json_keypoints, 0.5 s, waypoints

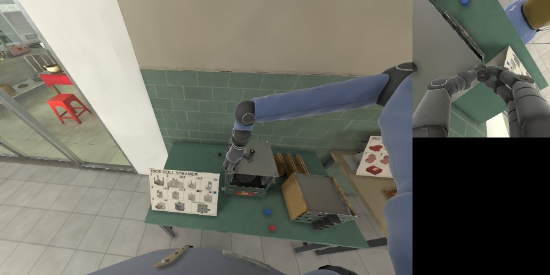R 561 -102 317, 0 1 -100, -72 70 0, 15, tips 0 -19 175, 15 19 177, -15 18 177. Base. Camera 139 2 974, 70 7 -71, 10 -100 0
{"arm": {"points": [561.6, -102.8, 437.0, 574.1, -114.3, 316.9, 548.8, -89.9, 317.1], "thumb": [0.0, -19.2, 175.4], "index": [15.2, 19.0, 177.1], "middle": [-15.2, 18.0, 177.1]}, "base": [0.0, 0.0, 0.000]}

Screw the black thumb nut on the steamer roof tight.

{"arm": {"points": [558.2, -103.9, 436.5, 556.5, -113.3, 316.5, 559.6, -93.5, 316.5], "thumb": [0.0, -0.3, 167.4], "index": [15.2, 6.0, 173.1], "middle": [-15.2, 3.7, 171.8]}}
